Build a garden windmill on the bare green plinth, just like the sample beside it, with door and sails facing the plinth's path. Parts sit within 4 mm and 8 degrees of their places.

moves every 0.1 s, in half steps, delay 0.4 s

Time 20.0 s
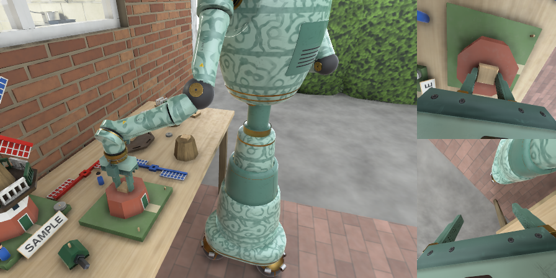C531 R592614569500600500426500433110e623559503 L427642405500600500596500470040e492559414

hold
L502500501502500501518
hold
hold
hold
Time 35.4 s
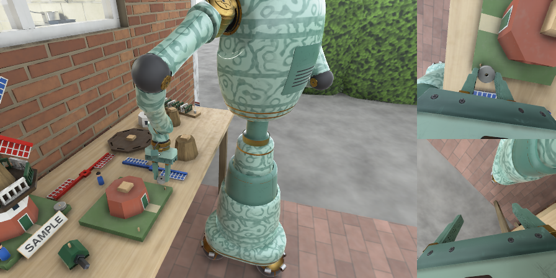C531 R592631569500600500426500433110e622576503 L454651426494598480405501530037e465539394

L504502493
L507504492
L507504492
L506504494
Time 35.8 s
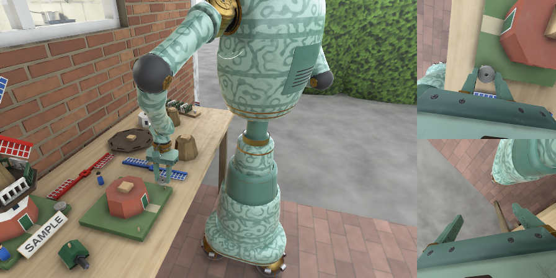C531 R592631569500600500426500433110e622576503 L456651425494598480405500530037e466539394

L506506494
L504508495
L501508498
L500508500
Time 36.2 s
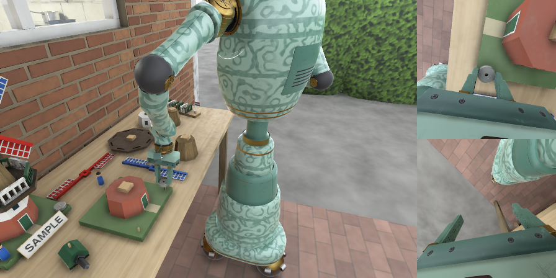C531 R592631569500600500426500433110e622576503 L457652423494598480405500530037e467539393

L500510500
L500510500
L502510501
L502510501
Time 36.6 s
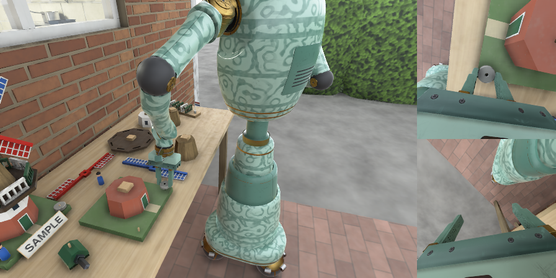C531 R592631569500600500426500433110e622576503 L458654422494598480405500530037e468541393

L502510501
L502510501
L502510501
L502510501
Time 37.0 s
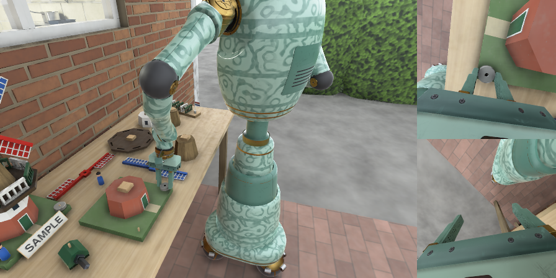C531 R592631569500600500426500433110e622576503 L457656422493598480405500530037e469543394

L500500500
hold
hold
hold
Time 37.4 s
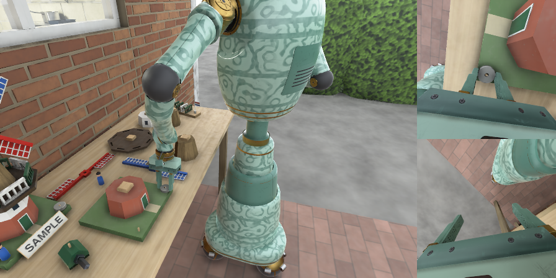C531 R592631569500600500426500433110e622576503 L457658422493598480405500530037e470545394

hold
hold
L502500501500500500517
hold
hold
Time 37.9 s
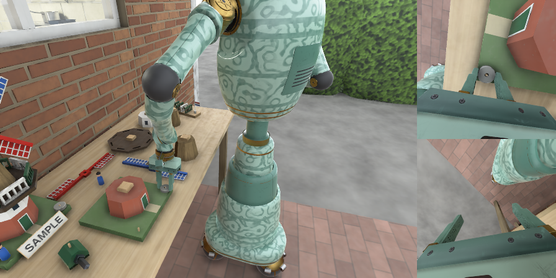C531 R592631569500600500426500433110e622576503 L457658422493598480405500530037e470545394

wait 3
Le515504494
Le544518487
Le568528485
Le580534489
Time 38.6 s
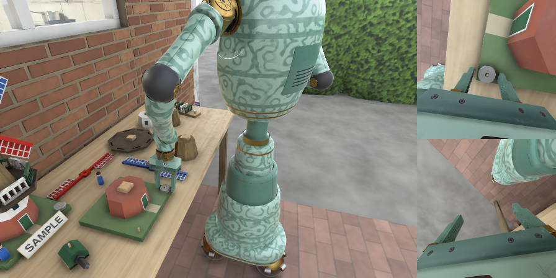C531 R592631569500600500426500433110e622576503 L458658422494598480405500530054e470545394

Le583538496
Le585542505
Le586544514
Le587546525
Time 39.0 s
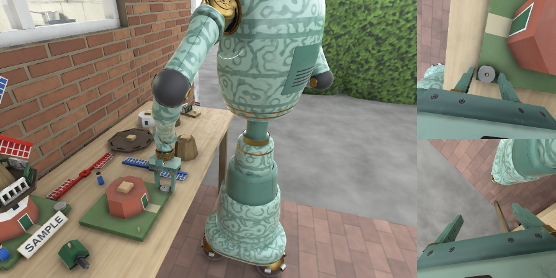C531 R592631569500600500426500433110e622576503 L458658422494598480405500530054e479548392

Le583548534
Le580548544
Le572546550
L502500501e547530537
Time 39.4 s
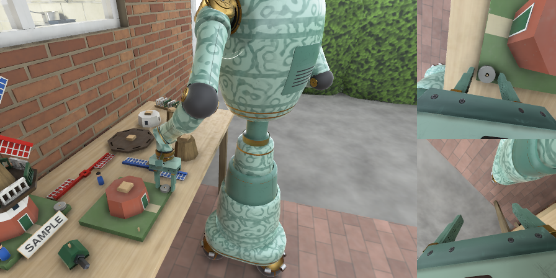C531 R592631569500600500426500433110e622576503 L458658422494598480405500530054e496557393

Le520512517
hold
hold
hold
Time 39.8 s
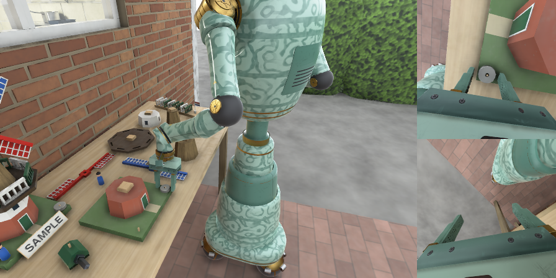C531 R592631569500600500426500433110e622576503 L458658422494598480405500530054e513567401

L499482502
L497464501500502500500
L493446502502514501500
L482436504501526503500
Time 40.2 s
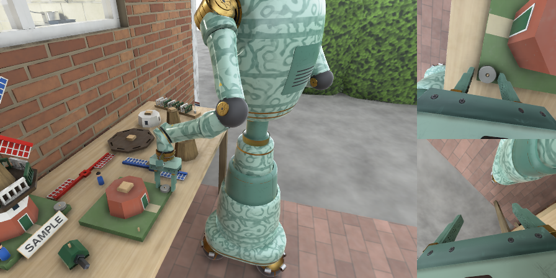C531 R592631569500600500426500433110e622576503 L458658422493598480405500530054e516568404

L464434507501534503500
L445440513501536503500e459474471
L428452518501538504500e443484481
L419468521501536504503e432490490
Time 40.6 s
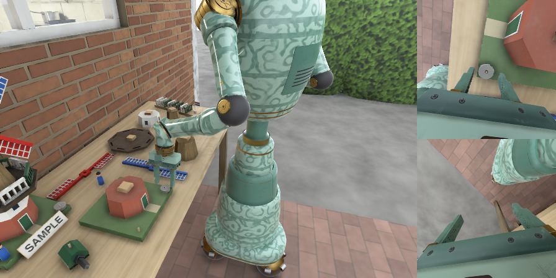C531 R592631569500600500426500433110e622576503 L457651423492598481406499534054e516565400

L413480521499536504500e425494496
L411488521498538506495e425496502
L412494523497538508500
L412498523497536508500
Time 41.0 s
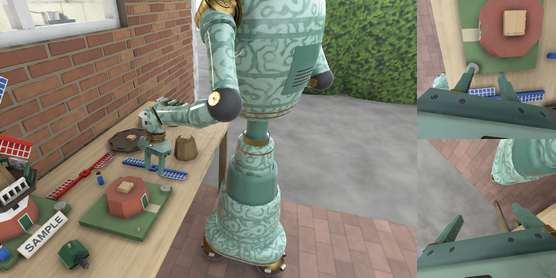C531 R592631569500600500426500433110e622576503 L446639425485598484418497558054e508559394

L412502523496536507500
L412506523496536507500
L412508523496536507500e440502528
L415510522496536507500e444506534
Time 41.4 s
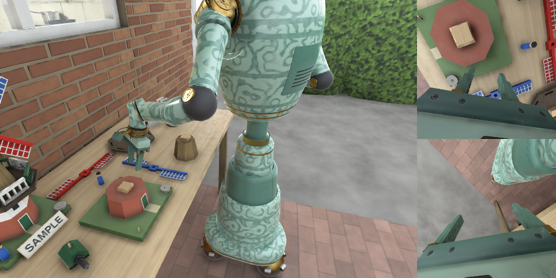C531 R592631569500600500426500433110e622576503 L427636430478597488438496578052e492558394

L417518521495536509503
L424524519495534509500
L445526513496526507496
L468526508496518505500
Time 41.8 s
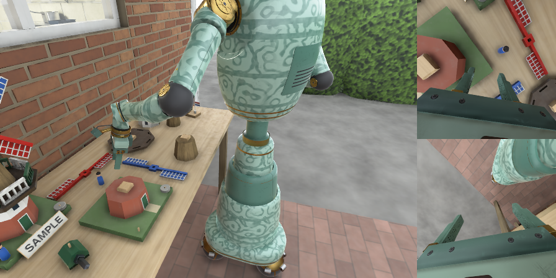C531 R592631569500600500426500433110e622576503 L407638435471595491462497592052e477558399

L488518504499510504500
hold
hold
hold
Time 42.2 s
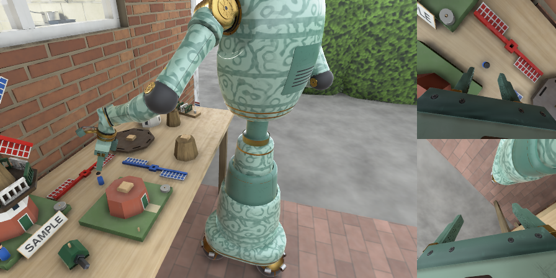C531 R592631569500600500426500433110e622576503 L391642439465593495485499599051e466559407

hold
hold
hold
L499514497
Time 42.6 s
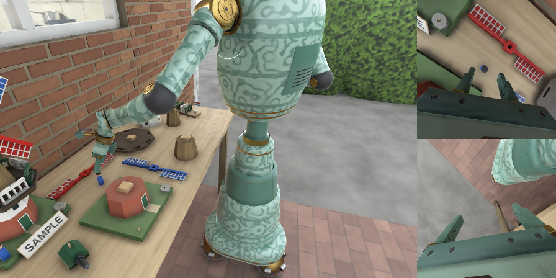C531 R592631569500600500426500433110e622576503 L390645439463593496490500599051e465560409

L497528497
L493542496
L491552497
L492550497
L492542499
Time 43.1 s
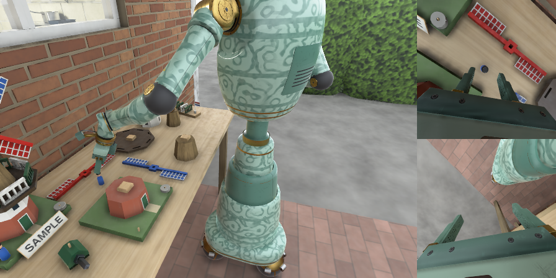C531 R592631569500600500426500433110e622576503 L390647439463593496489500599051e465561410

L494534500
L494528500
L498516499
hold
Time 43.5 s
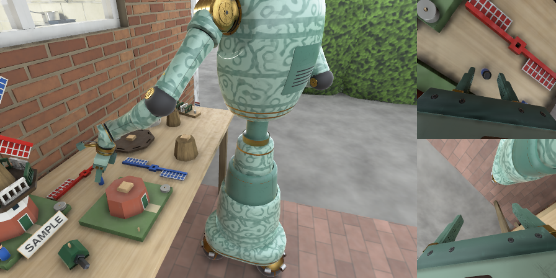C531 R592631569500600500426500433110e622576503 L388657438463593497489500599051e464566417

hold
L500498500500500500460
L500500500500500500460
L498500499500500500460
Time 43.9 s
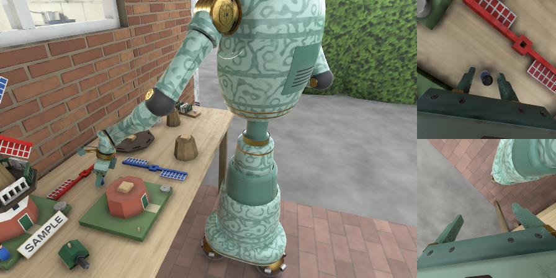C531 R592631569500600500426500433110e622576503 L387662438463593496490500599051e462568423

L500500500500500500479
hold
hold
hold
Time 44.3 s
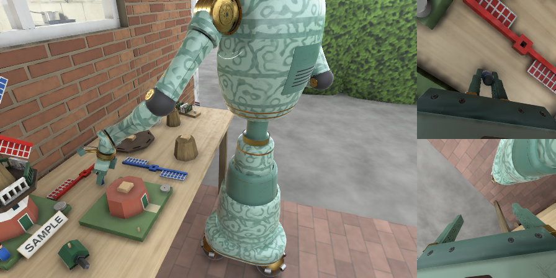C531 R592631569500600500426500433110e622576503 L387662438463593496490500599021e463568423

hold
L501480498500498500500
L503460497500494500500
L511436485500490500500e518476447
L523422474501486498500e523464432
L535418459501484498500e526452422
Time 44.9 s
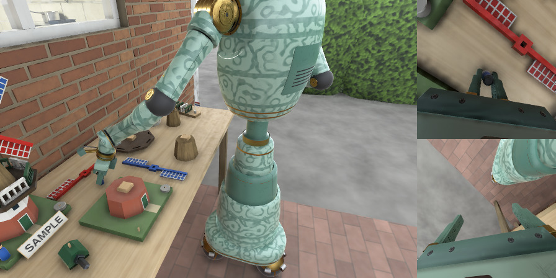C531 R592631569500600500426500433110e622576503 L387662438463593496489500599021e463568423

L547428448501482498500e532446422
L555438438499482497500e541448429
L560446434499482496500e549452436
L562454430501482498500e559458444
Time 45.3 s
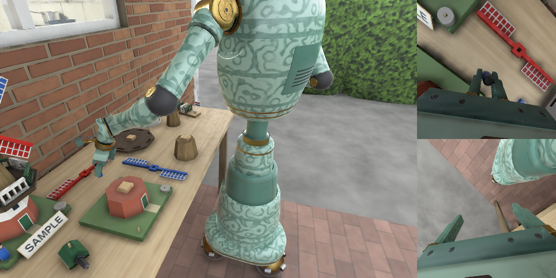C531 R592631569500600500426500433110e622576503 L390647434463593493481499598021e466563411

L567460427501482498500e567462451
L567466426498482499500e582482464
L567470426498482499500e601510481
L568476424500480500500e614530500
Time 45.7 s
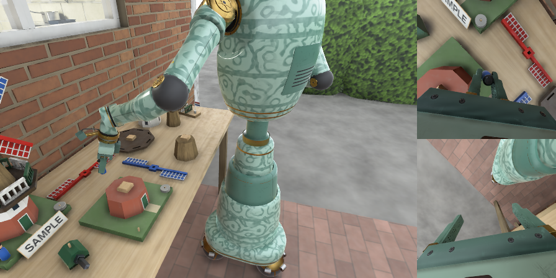C531 R592631569500600500426500433110e622576503 L402634421466593489468500595021e475552396

L570484422500480500500e615540515
L573498421498482499500e607546532
L572514423498482499500e590538534
L565538431498482499500e564524528
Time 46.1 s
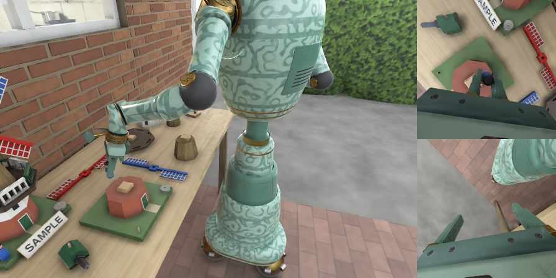C531 R592631569500600500426500433110e622576503 L417626405468593485456500590021e493548388

L555560443498482499500e540520524
L539578460499482502500e518530527
L525584475499482502500e502538532
L513572487497486501500e492536529
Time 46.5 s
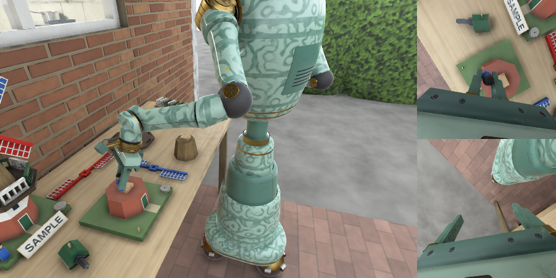C531 R592631569500600500426500433110e622576502 L432627389470593480444500583021e516556393

L505550497497492501500e490526522
L502526501500496500500e494514513
hold
hold
